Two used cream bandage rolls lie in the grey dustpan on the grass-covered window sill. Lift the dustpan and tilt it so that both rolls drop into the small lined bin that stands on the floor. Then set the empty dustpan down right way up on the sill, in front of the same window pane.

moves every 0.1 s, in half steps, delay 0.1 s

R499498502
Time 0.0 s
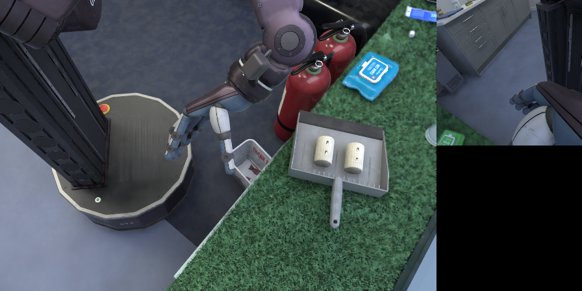C564 R496609298486556418412531536081t513490603i518589604m503590605r489590602l476588586e495539369

hold
R496500499498502500500
R490502494494506500500
R485504489492510500500
R480506485488512501500
R476508477484516502500e522534498
R468508473478520503500
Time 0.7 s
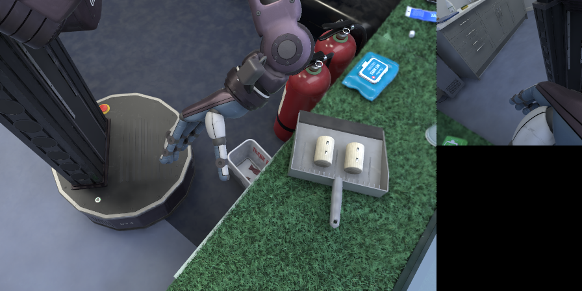C564 R494610296481552417414532540081t513490603i518589604m503590605r489590602l476588586e496541368

R464508470474522502500
R459506467470524503500e530554495
R454502464466526503500e531564492
R451498461460526504500e531572492
R447492460453526504500e529580491
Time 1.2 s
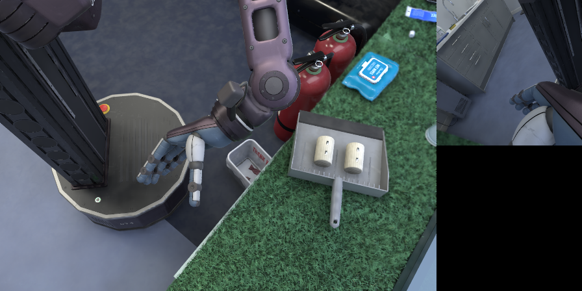C564 R483611286461529412423542548081t513490603i518589604m503590605r489590602l476588586e505557367

R447486460447526503500e527588491
R447478462441524505500e522596490
R448472464437520504500e516604492
R450464465431516505500
R457454468427510504500e503614487
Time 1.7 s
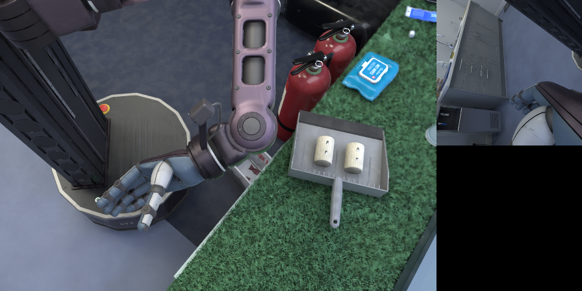C564 R470605276444486419430561538081t513490603i518589604m503590605r489590602l476588586e510581364

R465448474423504505500e493624487
R476444479419496506500e482628486
R488438486417488507500e471628483
R502432491416478509500e460628479
R518426498415468515500e449628476
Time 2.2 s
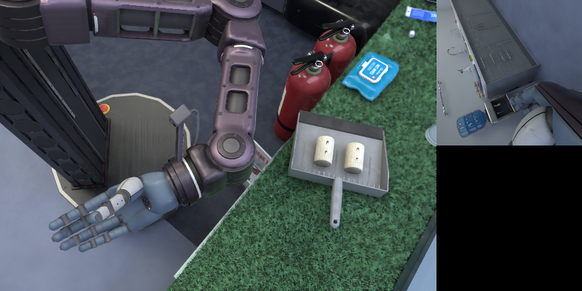C564 R464591271445441442428570497081t513490603i518589604m503590605r489590602l476588586e507605361

R538418505416458525500e435628473
R564412515419448537500e425622463
R592412530422440551500e411616457
R620422550427434564500e398610449
R646446570435428576500e387600444
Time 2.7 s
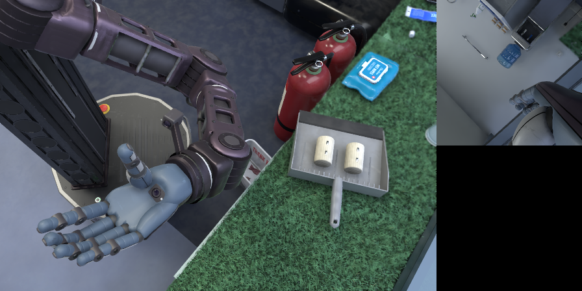C564 R477570275478404483432527432081t513490603i518589604m503590605r489590602l476588586e491635353

R665484590445428586500e380588440
R675530606454428594500e368574436
R666582619465432598500e364558435
R647630626474438601500e358544435
R622672630481444604500e355528433
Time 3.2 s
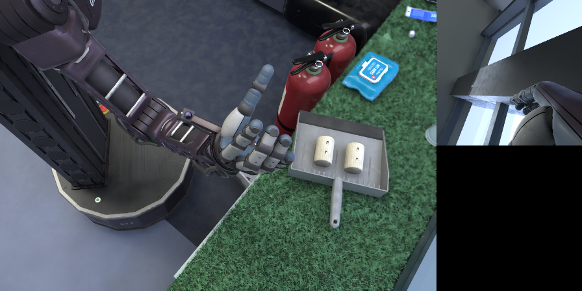C564 R522573302546419537501459409081t513490603i518589604m503590605r489590602l476588586e455657337

R587708631485452605500e357510433
R555736635487458604500e369494430
R528736637485466597500
R515704632479474580500
R518658621468480562500
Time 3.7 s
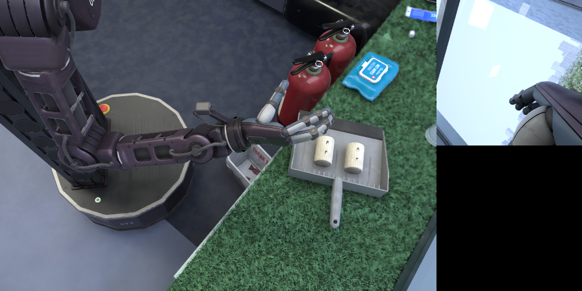C564 R539622333571471564560476423081t513490603i518589604m503590605r489590602l476588586e431657326

R527618609457484544500e540480436
R536588592450484529500e569478439
R539570575445486520500e581476446
R540562554440488517500
R535558534439490513500
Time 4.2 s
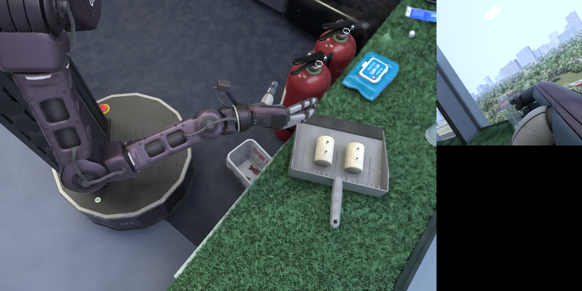C564 R546656360562525574578477442081t513490603i518589604m503590605r489590602l476588586e442652312

R531556515441492511500
R525554500442496508500e562466468
R522548488446498507500e556466467
R517544477448498507500e548466469
R515538471454498505500e539470476
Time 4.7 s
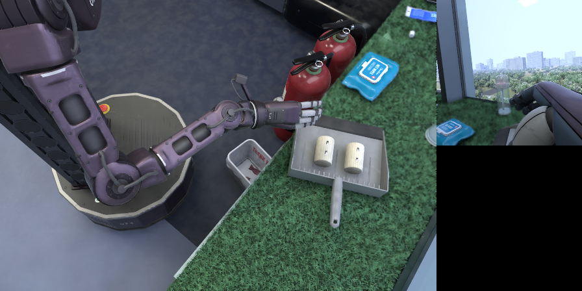C564 R552671361556562556583461461081t513490603i518589604m503590605r489590602l476588586e457644304

R513530468460500504500e530472480
R511524468466502503500e525476483
R507518471472502503500e519480485
R506514474478502502500e515482488
R504508483484500502500
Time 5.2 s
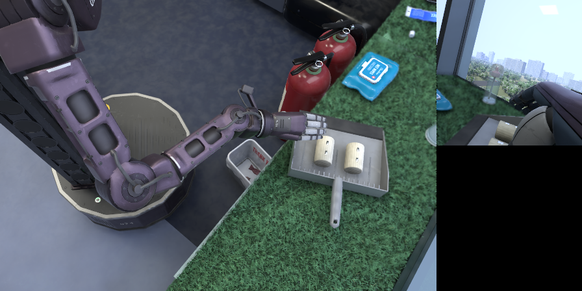C564 R555678353554576535584453473081t513490603i518589604m503590605r489590602l476588586e462639301

R501504489
R501502498496500501500
R500500500
hold
hold
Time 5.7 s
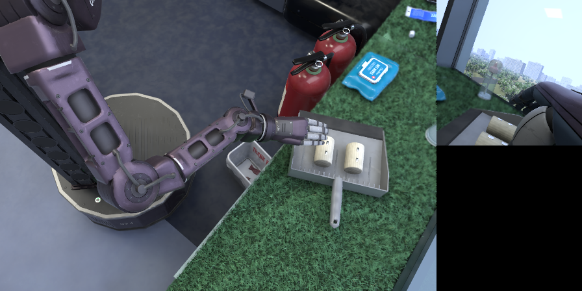C564 R555679350553579529584452476081t513490603i518589604m503590605r489590602l476588586e464638300

hold
hold
R499498502
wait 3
R499506502500500502500t500511501i500489501m500488500r500488500l500491504
R499514502500500506500i500488501
R498524500500498508500t500513501i500487500m500488500r500489500l500493504
R498526500500498508500t500511500i500489500m500488500r500489500l501492503
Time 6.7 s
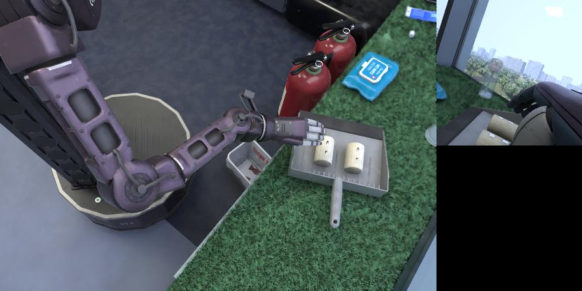C564 R555681350551581529586454476066t513499605i518578605m503579605r490579602l476580589e464638300

R496530501500498506500t500512500i500488500m500488500r500488500l501482502
R496532501498500507500t500511500i500488500m500488500r500488500l500484501
R496536501498500509500t500511500i500489500m500488500r500488500l500489500
R498536500500500508500t500509500i500495500m500495500r500495500
R498538500500500506500t500503500i500496500m500495500r500495500l500498500
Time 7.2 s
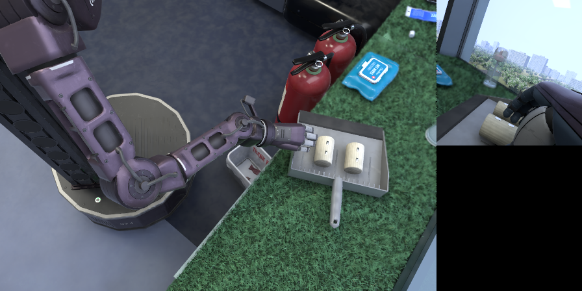C564 R554689350546584529589460477032t513516605i518560605m503561605r490562602l477561592e464639303

R498536500499498504500t500501500i500499500m500499500
R498536500t500506498i500494499m500496499
R500534500t500501500i500499500m500499500e500512516
R500532500t501508498i500496499m500497499e500512516
R500528502t500499500i500502500m500501500
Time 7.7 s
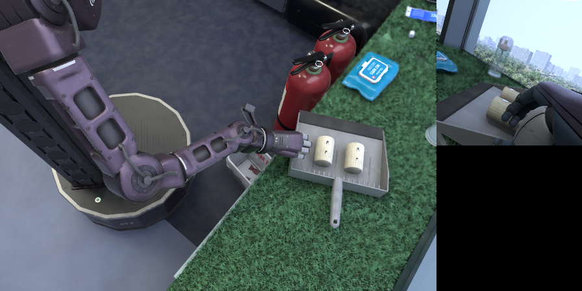C564 R554697350543585530590462478023t513521604i518556605m503557605r490559602l477560592e464642306

R499526502
R499522502
R498518500
R498514500
R498510500
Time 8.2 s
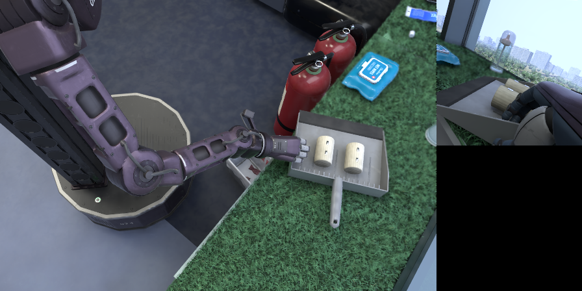C564 R554704350543585530590462478024t513521604i518558605m503558605r490559602l477560592e464645310

R500504500
hold
R500500502
Rt500503500i500496500m500496500r500494500l500495500
hold
Ri500496500m500496500r500494500l500495500
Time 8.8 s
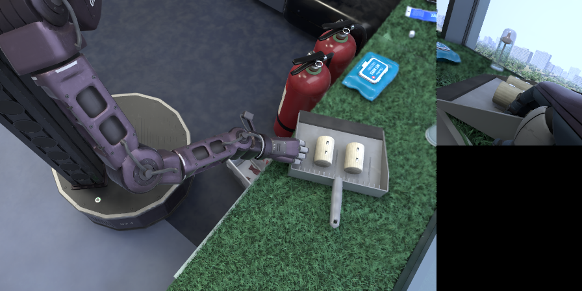C564 R554705350543585530590462478022t513522604i518556605m503556605r490556603l477558592e463646311

Rt500503500i500496500m500496500r500494500l500495500
Ri500496500m500496500r500494500l500495500
Rt500503500i500496500m500495500r500494500l500495500
Rt500503500i500496500m500495500r500494500l500494500
Ri500496500m500495500r500495500l500494500
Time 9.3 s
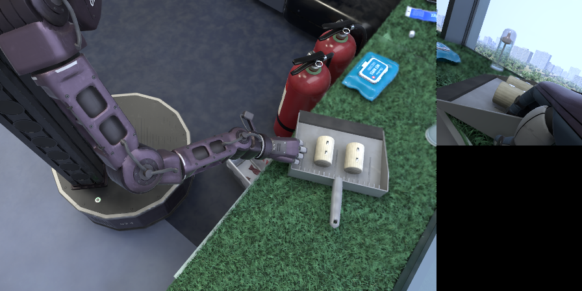C564 R554705350543585530590462478011t513526604i518550605m503550605r489547603l477550592e463646311

Rt500503500i500496500m500495500l500495500
Rt500503500i500495500m500495500
Rt500503500i500495500m500496500l501500500
Rt500503501m500497500
Rt500501500i500498499m500499500r500498500l501500500
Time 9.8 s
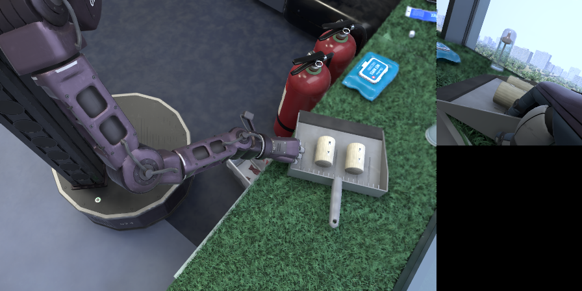C564 R554705350543585530590462478002t513529604i518545606m503543605r490542603l477545592e463646311

Rt501513495i499492496m500497498r500496500
Rt503525488i499485493m501494496l500498499
Rt504533481i498481490m501491494
Rt504531482r500497499
R500498500502498500500t504531482i501481491
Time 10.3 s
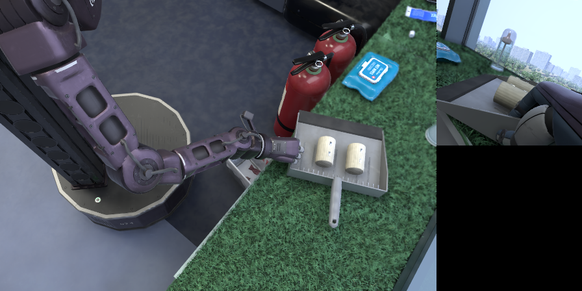C564 R554705350543585529590462478000t513532604i515543605m505542605r489541603l477543591e463646311

R498494500502494500500m498491495r502493496
R498490499501490498500
R496486501503488497500
R496480499503486497500r500497498
R498474499503486497500
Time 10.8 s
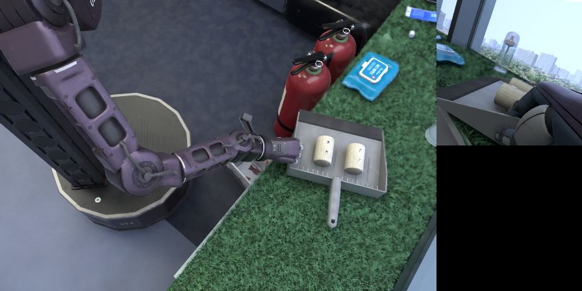C564 R553704350541585534591462484000t515532604i518543605m507541604r490537601l477543591e463644308

R498466499501486496500
R496462501501488496500
R496460501
R498460500
R500468502500498498500t499532481m498495497r501499500
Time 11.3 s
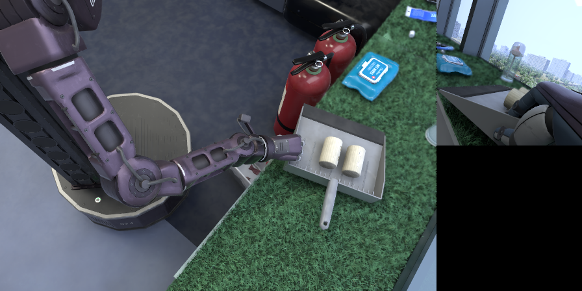C564 R553697350539584539592461492000t517532604i518543606m506538603r490536600l477543591e464640302

R500478500t497532481i498480489m498497498
R500488500i498479489m499501501
R499492502499500496500t495531482m500504503
R499496502t494530483m501499499
hold
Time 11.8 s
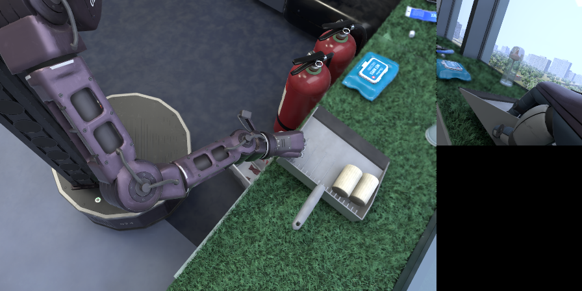C564 R553692350539583539592461492000t520533603i517544606m504537603r491535600l477543591e465637299

hold
R492486508497498497500
R484474517495496497500t493530482e506482482
R471464526494494500500i498480490m499498499
R458458531494492501500
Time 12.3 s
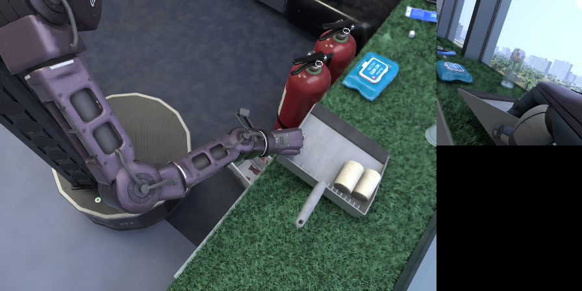C564 R551691351539584539592460494000t519533603i518544606m505536602r491535600l477543591e465636298

R437456537493488506500t492530482i498478489
R417456539490486511500
R404458543489484515500
R398460546490484517500t492529483m500497498e503462472
R397462549492482518500
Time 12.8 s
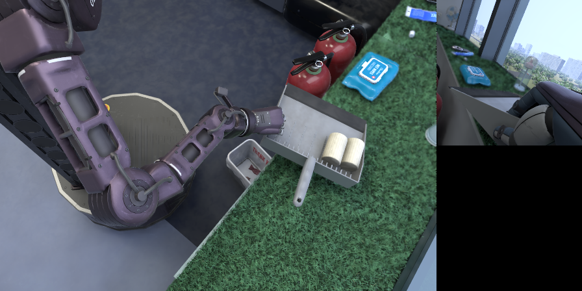C564 R533680361526589537595470506000t518533603i517545606m504537602r491535600l477543591e465625288

R398464553494480516500t491529483
R399474557495476514500
R397484559494472510500
R398500563496472507500
R400518562497474505500
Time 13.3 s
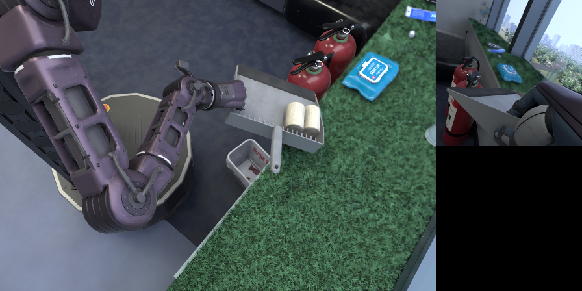C564 R509674372509593536596482523000t517533603i517545606m505538603r491535600l477543591e465623287

R406544553500482508500e484540525
R415564540503492512500t492529483i498479489m500493496e475542525
R426584525502504516500
R439596511502516518500i498480490m501491494r500497498
R456608497502526518500
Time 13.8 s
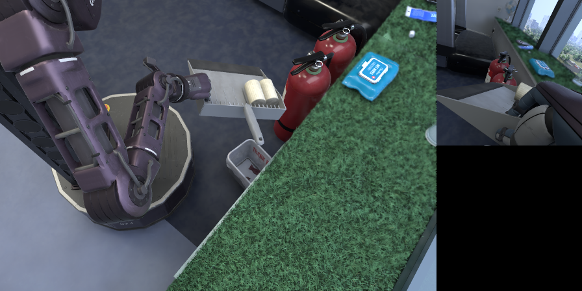C564 R485689384494593536594493533000t514533603i518544605m502539604r490537601l477543591e458636295

R468614487501532514500
R482614486505536511500e446542532
R490612486506538507500
R497614486504540507500
R494612483500538508500
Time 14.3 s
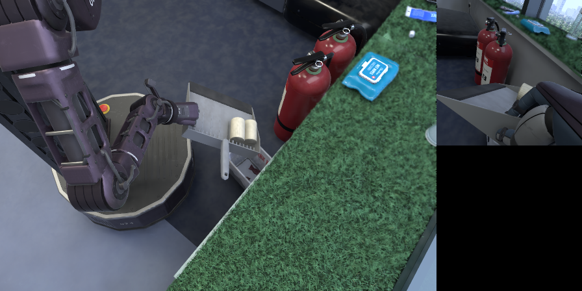C564 R480714382493591541600504508000t514533603i518544606m503539603r490536600l477543591e447645302

R490604478491534506500t493529483m502490494r501496498e465536556
R487594472484528504500e476530553
R490576476480520503500e486524549
R493558481478514502500e488520544
R498538490482508501500e495514536
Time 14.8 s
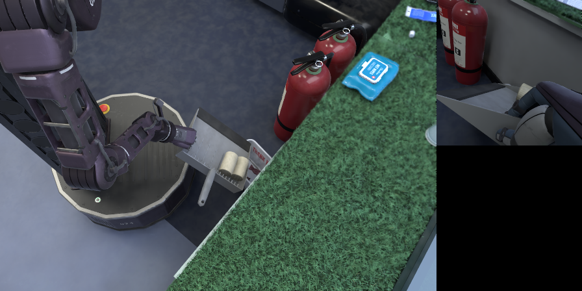C564 R477739376497593537598510481000t514532603i518544606m503539604r489535600l477543591e439653315

R501524496485504500500
R501510498
hold
hold
hold
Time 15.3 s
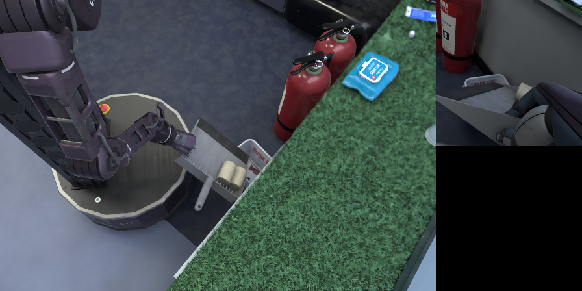C564 R477745374497596528597510477000t514532603i518544606m503539604r489536601l477543591e439656321

R505502503496502499500
R509506504492506500500
R514512507488510501500i498481490m501490493r502495497
R512514507486512503500
R513514509484512504500
R513512509484510504500
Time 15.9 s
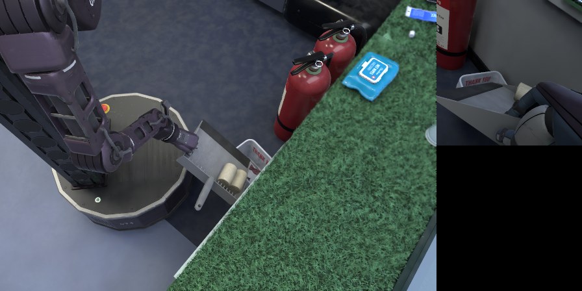C564 R479748375496598521595510470000t514532603i518543605m504539604r489536601l477543591e441657328

R511508510484510504500
R507506511485510506500
R505504511487508505500
R504502509489504505500
R503500505i498482492r503493496
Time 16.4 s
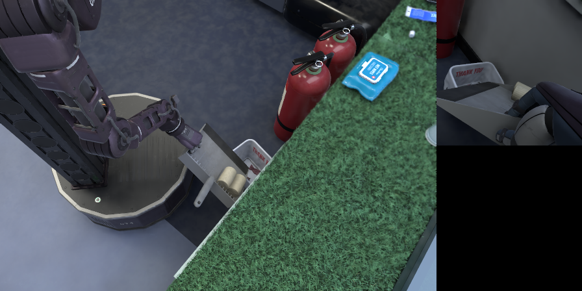C564 R481750377492599512592512462000t513532603i518543605m504539604r489536601l477543591e443659335

hold
hold
Rr501494496
hold
hold
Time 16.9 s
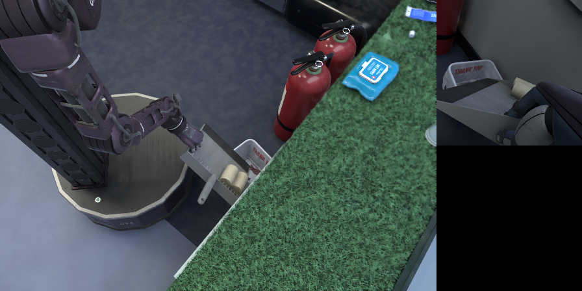C564 R481751378490599509591512461000t513531603i518543606m504540604r490537601l477543591e443659337

Rt495530484i498483492r503491495
hold
R502500500
Rr500494496
hold
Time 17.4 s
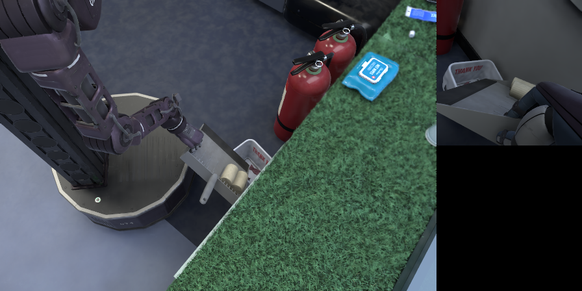C564 R481751377490599509591512461000t512531604i518543606m504540604r492538602l477543591e443659337

hold
R501498504495504497500i498484492m500489492r503491495
R500498506491506498500r504490494l499500500
R501498510487508497500
R501498512483508498500i498486493m500489492
